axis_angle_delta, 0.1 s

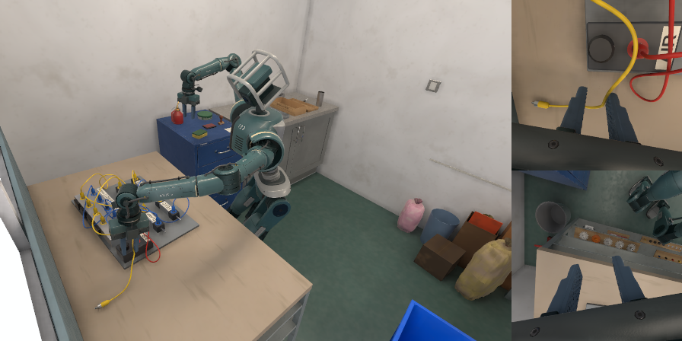R 360 -260 263, 3 0 -100, -85 53 -2, 40. L 561 518 91, 11 8 -99, -92 -38 -14, 26. Base. Camera 340 1208 817, -22 -82 -52, -97 21 8

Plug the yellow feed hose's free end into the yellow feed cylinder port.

right position: 0.0 0.0 0.0
left position: 0.0 0.0 0.0; rotation: 0.59 -0.58 0.56 0.1; gripper: 3.0
base: 0.0 0.0 0.0
